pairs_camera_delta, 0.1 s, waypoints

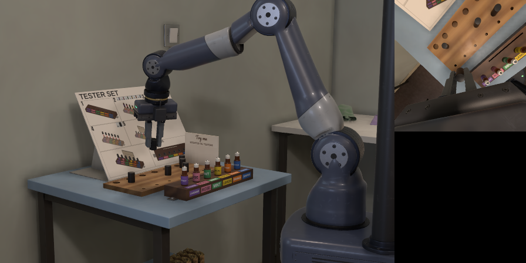R -123 30 1602, -9 94 34, 92 -5 39, 20. Base. Camera 1240, 0 -99 -16

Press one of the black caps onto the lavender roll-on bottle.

position x=+45 y=-8 z=-20 rotation rx=+0.1 ry=-7.0 rz=-1.5 grip=-20 | base forward=-1 left=-1 turn_left=-0.1
